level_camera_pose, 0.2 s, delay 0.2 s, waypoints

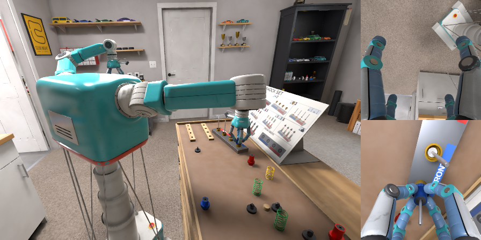R 273 401 713, 0 100 0, 98 0 -18, 19, tips 0 -16 123, 16 0 123, 0 16 123, -17 0 123. L -444 148 1148, -1 100 -1, 83 0 -55, 126, tips 0 73 123, 73 0 123, 0 -73 123, -73 0 123. Base. Camera 1327, -1 37 93, 100 4 0
R568600428500600500598500482019t500500500i500500500m500500500r500500500 L389537537499600499583500445126t500500500i500500500m500500500r500500500 B500500500

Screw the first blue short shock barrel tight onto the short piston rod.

R568601428500600500550500413002t500509495i486500493m500486494r513500494 L389537537500600500583500445126 B499500500
